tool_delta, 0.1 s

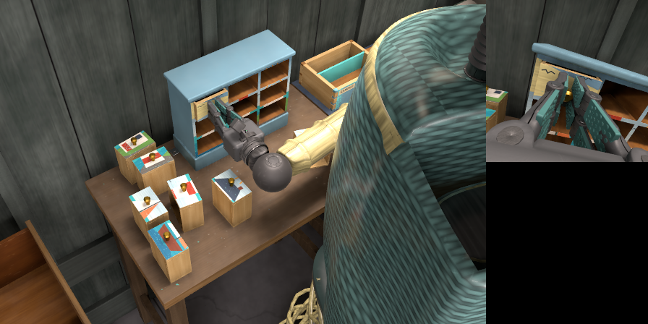R -59 882 931, -55 -1 83, 83 -1 55, 9. Camera 1899, 0 75 66, 100 0 0

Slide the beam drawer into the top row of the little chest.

R500500512500500500491
